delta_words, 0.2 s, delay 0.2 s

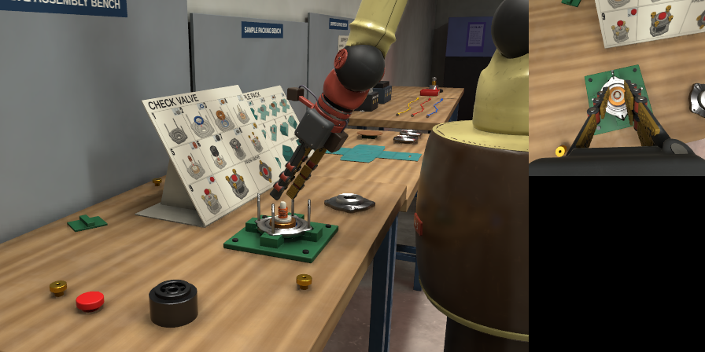R 38 279 957, -44 85 30, 56 -1 83, 30. Base. Camera 390, 0 26 97, 100 0 0

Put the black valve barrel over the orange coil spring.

R left 37 up 33 near 66 tipaway 10 ccw 3 tipleft 9
